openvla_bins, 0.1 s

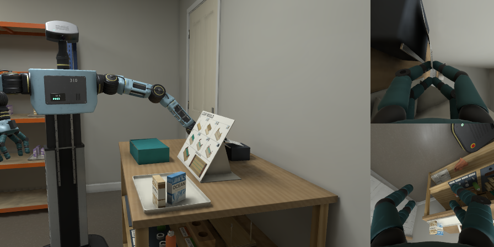R -659 118 1052, 32 95 3, 26 -12 96, 71, tips 19 -44 131, 19 44 131, -19 44 131, -19 -44 131. L 206 94 1512, 72 27 -64, 13 -96 -26, 0, tips 19 6 130, 19 -5 129, -19 -5 130, -19 6 130. Base. Camera 414, 1 -99 -14

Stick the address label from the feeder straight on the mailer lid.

128 128 128 128 128 128 164 128 128 128 128 128 128 128 128 128 128 128 128 130 117 132 128 128 128 0 128 128 128 128 128 128 128 128 128 128 128 128 128 128 128
